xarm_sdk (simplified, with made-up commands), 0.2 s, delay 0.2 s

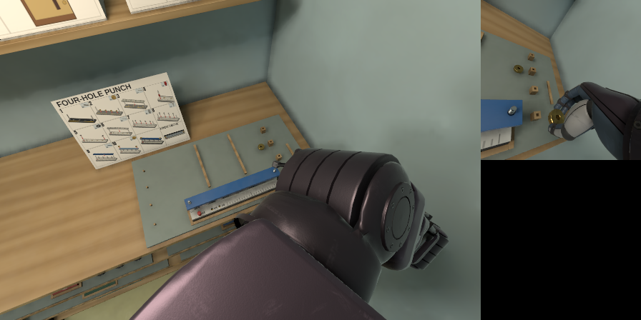R 192 -460 134, 0 0 -100, 38 -93 0, 23, tips 12 19 104, 20 54 105, 5 55 105, -8 36 47, -18 35 43. Base. Head -48 60. Camera 93 -53 828, 33 -37 -87, -75 -67 0
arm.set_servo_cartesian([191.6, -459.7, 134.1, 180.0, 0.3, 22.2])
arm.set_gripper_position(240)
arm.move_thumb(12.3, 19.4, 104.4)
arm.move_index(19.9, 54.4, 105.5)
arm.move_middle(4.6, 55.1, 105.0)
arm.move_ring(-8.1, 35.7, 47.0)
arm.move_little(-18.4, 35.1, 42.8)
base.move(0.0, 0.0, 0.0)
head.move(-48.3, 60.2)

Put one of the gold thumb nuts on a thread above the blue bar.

arm.set_servo_cartesian([213.5, -436.4, 154.2, 180.0, -0.1, 39.0])
arm.set_gripper_position(88)
arm.move_thumb(12.7, 32.3, 101.5)
arm.move_index(18.5, 48.2, 103.5)
arm.move_middle(4.6, 48.5, 102.5)
arm.move_ring(-8.2, 35.1, 47.4)
arm.move_little(-18.1, 35.2, 42.7)
head.move(-48.2, 60.2)
